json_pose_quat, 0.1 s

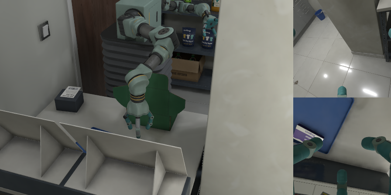R 309 -713 157, 2 -3 -100, 99 -16 3, 67, tips 0 -42 147, 36 21 147, -36 20 146. L 434 221 258, 58 -73 -35, -77 -63 4, 142, tips 0 82 147, 71 -41 147, -71 -41 147. Base. Camera 775 -1771 1051, -32 78 -54, 93 37 -1
{"right": {"position": [0.309, -0.713, 0.157], "rotation": [0.017, 0.761, 0.648, 0.000], "gripper": 0.067, "thumb": [0.000, -0.042, 0.147], "index": [0.036, 0.021, 0.147], "middle": [-0.036, 0.020, 0.146]}, "left": {"position": [0.434, 0.221, 0.258], "rotation": [0.258, 0.747, -0.343, 0.508], "gripper": 0.142, "thumb": [0.000, 0.082, 0.147], "index": [0.071, -0.041, 0.147], "middle": [-0.071, -0.041, 0.147]}, "base": [0.000, 0.000, 0.000]}

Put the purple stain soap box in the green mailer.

{"right": {"position": [0.257, -0.749, 0.119], "rotation": [0.009, 0.767, 0.641, 0.001], "thumb": [0.000, -0.041, 0.147], "index": [0.036, 0.021, 0.146], "middle": [-0.035, 0.021, 0.146]}}
